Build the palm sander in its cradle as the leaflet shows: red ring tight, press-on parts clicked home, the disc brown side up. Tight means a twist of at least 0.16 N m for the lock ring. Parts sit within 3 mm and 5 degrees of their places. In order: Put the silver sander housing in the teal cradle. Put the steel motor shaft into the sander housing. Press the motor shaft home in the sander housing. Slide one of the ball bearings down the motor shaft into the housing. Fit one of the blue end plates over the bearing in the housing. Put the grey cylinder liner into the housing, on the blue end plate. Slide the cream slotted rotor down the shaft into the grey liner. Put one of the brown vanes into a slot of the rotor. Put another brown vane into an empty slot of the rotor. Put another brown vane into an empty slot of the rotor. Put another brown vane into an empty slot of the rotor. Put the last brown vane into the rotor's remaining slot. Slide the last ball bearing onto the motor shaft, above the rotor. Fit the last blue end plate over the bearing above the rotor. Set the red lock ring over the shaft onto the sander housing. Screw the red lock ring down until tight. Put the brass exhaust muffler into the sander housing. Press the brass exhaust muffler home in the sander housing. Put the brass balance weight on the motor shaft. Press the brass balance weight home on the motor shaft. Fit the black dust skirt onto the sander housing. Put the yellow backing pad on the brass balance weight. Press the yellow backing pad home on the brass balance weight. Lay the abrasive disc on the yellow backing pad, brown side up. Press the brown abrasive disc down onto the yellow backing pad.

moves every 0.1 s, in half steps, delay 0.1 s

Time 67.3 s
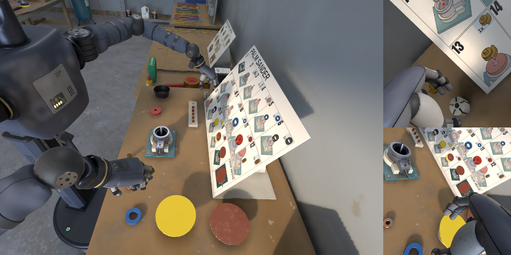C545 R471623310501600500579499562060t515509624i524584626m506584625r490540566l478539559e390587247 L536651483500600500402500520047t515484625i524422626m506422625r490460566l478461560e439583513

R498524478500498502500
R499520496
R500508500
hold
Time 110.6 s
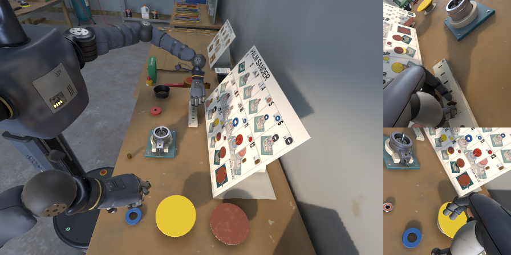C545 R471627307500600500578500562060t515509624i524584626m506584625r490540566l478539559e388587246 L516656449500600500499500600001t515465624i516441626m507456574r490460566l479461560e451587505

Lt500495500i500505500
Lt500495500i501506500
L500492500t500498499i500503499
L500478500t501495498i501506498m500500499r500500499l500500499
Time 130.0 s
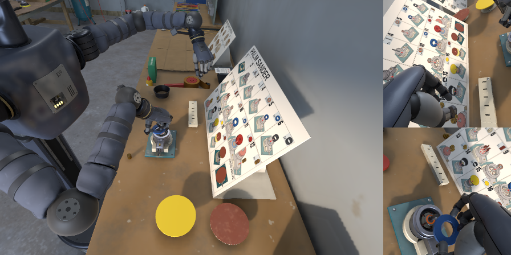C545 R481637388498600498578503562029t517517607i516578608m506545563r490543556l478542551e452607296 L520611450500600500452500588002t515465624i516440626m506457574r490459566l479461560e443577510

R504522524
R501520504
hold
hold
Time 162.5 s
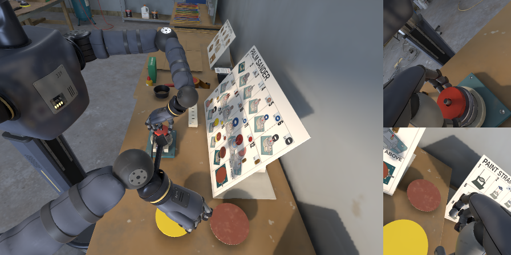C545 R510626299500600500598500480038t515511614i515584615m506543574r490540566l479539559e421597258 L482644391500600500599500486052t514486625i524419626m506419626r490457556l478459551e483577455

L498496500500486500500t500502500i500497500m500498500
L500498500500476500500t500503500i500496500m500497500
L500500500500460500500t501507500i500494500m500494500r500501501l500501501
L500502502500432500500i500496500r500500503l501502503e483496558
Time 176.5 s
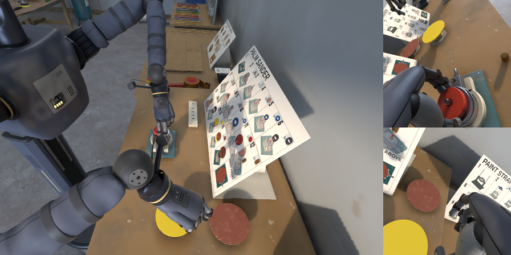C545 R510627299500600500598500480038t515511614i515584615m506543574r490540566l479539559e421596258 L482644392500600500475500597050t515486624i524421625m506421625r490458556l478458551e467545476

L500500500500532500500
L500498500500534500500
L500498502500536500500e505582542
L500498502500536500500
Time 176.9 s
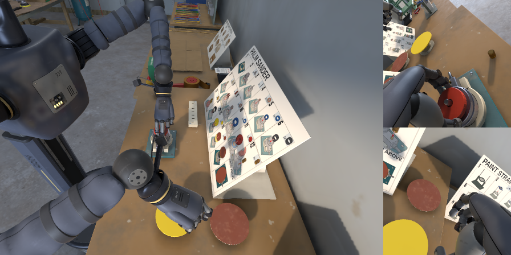C545 R510626299500600500598500480038t515511614i515584615m506543574r490540566l479539559e421597258 L482644391500600501499499600050t515487624i524421625m506421625r490457556l478458551e468559483

L500498502498536500500e505562517
L500498500500538500500
L500498500500538500500
L500498500500540500500
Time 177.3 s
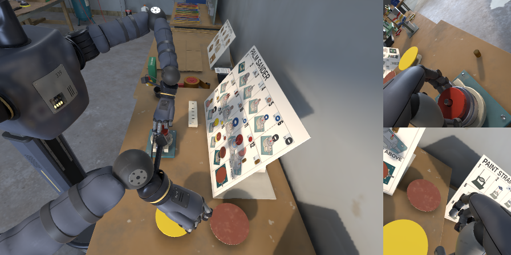C545 R510626299500600500598500480038t515511614i515584615m506543574r490540566l479539559e421597258 L482644392500600500526500596050t515487624i524421625m506421625r490457556l478458551e470569484

L500498500500540500500
L500498500500540500500
L500498500500542500500
L500498500500542500500
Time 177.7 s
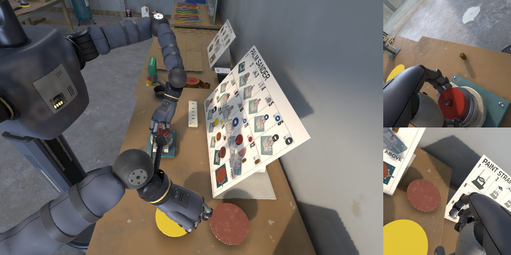C545 R510626299500600500598500480038t515511614i515584615m506543574r490540566l479539559e421597258 L482644391500600500557500582050t515487624i524421625m506421625r490457556l478458551e473573480

L500498500500540500500e516504473
L502498500500540500500
L502498500500540500500
L500498500500540500500
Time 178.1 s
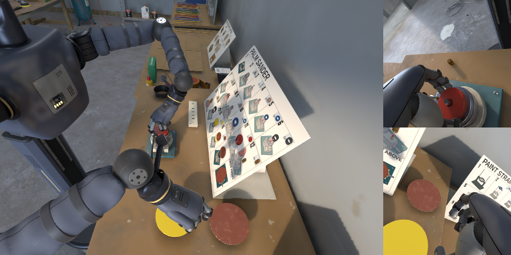C545 R510626299500600500598500480038t515511614i515584615m506543574r490540566l479539559e421597258 L482644391500600500577500564050t516487625i524421625m506421625r490457556l478458551e477575474

L500498500500540500500e515502467
L500498500500540500500
L500498500500540500500
L500498500500540500500e514498461
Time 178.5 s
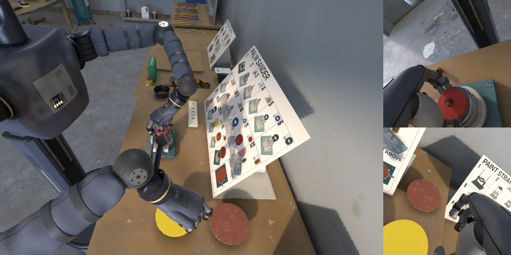C545 R510626299500600500598500480038t515511614i515584615m506543574r490540566l479539559e421596258 L482644391500600500592500538050t516487625i524421625m506421625r490457556l478458551e480576467

L502498500500542500500
L502498500500542500500
L500498500500540500500
L500498502502540500500t496479496m500510497
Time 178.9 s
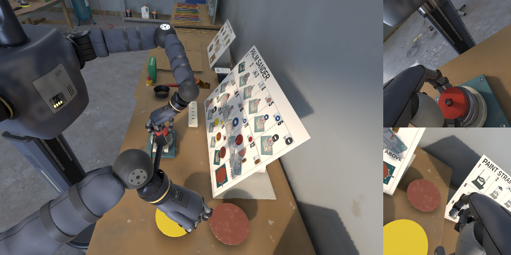C545 R510626299500600500598500480038t515511614i515584615m506543574r490540566l479539559e421596258 L482644391500600499600500508051t518487625i524421625m506422625r490457556l478458551e482576460

L500498502502542500500e508496464
L500498500500532500500
hold
L500498500500504500500t494479497m501510498
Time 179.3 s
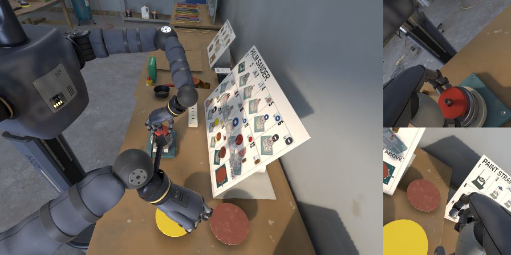C545 R510627299500600500598500480038t515511614i515584615m506543574r490540566l479539559e421596258 L482644391500600500599500484050t519487625i523421625m505422625r490457556l478458551e483576455

Lt493479496
Lt494480497i500511499
L500498500500500500500t496490499i500505500m501505499
L500498502500498500500t500501500i499500500m499500500
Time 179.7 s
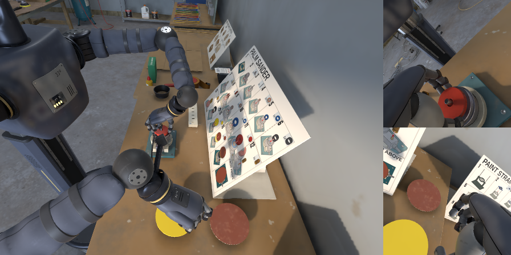C545 R510626299500600500598500480038t515511614i515584615m506543574r490540566l479539559e421596258 L482644391500600500599500485051t519487625i523420626m505421625r490457556l478458551e483576455

L500498502500494500500t500502500i500499500m500499500
L500498500500490500500t500503500i500497500m500498500
L500500500500480500500t500504500i500496500m500497500
L500500500500468500500t499506500i500493500m500493500r500502502l500501501e494494523
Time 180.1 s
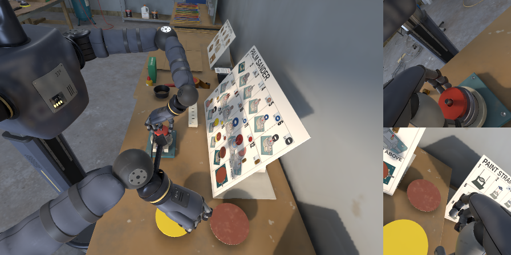C545 R510626299500600500598500480038t515511614i515584615m506543574r490540566l479539559e421596258 L482644391500600500600500494057t519490625i523417626m505418626r490457556l478458551e483576457

L500500502500446500500t498504500i500496500m501494500r500501504l500501503
L500500502500420500500t497502500r501503505
L498500502500406500500r500501506l501501506e472494578
L499500504500402500500t498500500r500500504l501500503
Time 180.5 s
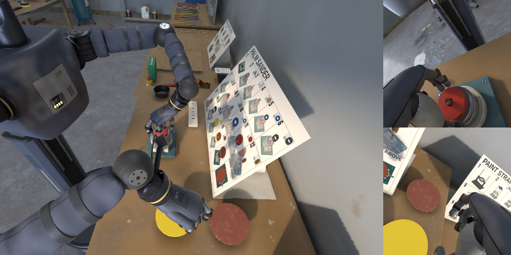C545 R510626299500600500598500480038t515511614i515584615m506543574r490540566l479539559e421596258 L482644391500600501589500546066t516494625i523413626m506413626r490460561l478460555e479575469

L498498502498400500500r500500504l500500503e460480578
L498500500498400500500l500500502
L498498500500408500500r500500502
L498498500500420498500r500500502
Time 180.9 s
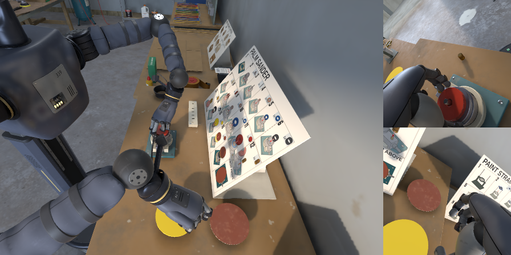C545 R510626299500600500598500480038t515511614i515584615m506543574r490540566l479539559e421597258 L482644392500600501536499593066t515494625i523413626m506412626r490460565l478460558e471571484

L498500500500428498500r500500501e478446516
L498500498498436500500l501501501
L498498498498446500500
L496500501500452500500e492484503
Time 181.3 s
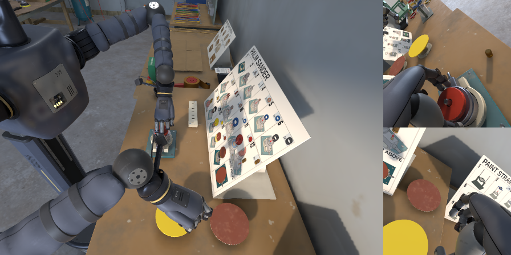C545 R510626299500600500598500480038t515511614i515584615m506543574r490540566l479539559e421596258 L482644392500600500489500599066t515494625i523413626m506412626r490460566l479461559e467559485

L498500500500454500500e495526517
L502500500500464500500
hold
hold
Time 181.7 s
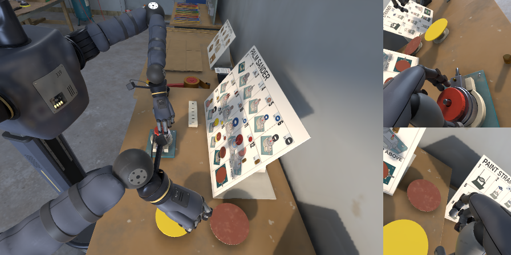C545 R510626299500600500598500480038t515511614i515584615m506543574r490540566l479539559e421597258 L482644392500600500465500594066t515494625i523413626m506412626r490460566l479461559e467563487

hold
L500500500500502500500t500496500i501503500m500505500e499510506
L500500502500504500500e499516506
L500500502500506500500i500504500m500505500e499514506
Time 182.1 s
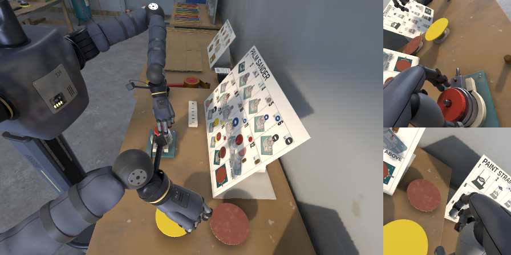C545 R510626299500600500598500480038t515511614i515584615m506543574r490540566l479539559e421597258 L482644392500600500466500594061t515491625i524415626m506416626r490460566l479461559e467565488

L500500500500506500500t500497500i500504500m500505500e499510506
L500500500500510500500t500496500i500504500m500505500
L498500500500516500500i500505500m500501500
L498500500500530500500t500496500i500505500e500510502
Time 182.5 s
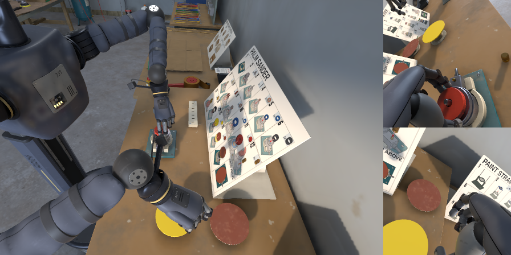C545 R510627299500600500598500480038t515511614i515584615m506543574r490540566l479539559e421597258 L482644392500600500474500597054t516488625i524419626m506419626r490460566l479461559e467566489

L500500502500540500500t499500500i500500499m500502500
L500498502500528500500t499492499i500503499m500506498r500500499l500500499
L500498500500516500500t500485498i499508499m500510498r500500497l500500497
L500500500500520500500t501480497i499511499m500512497
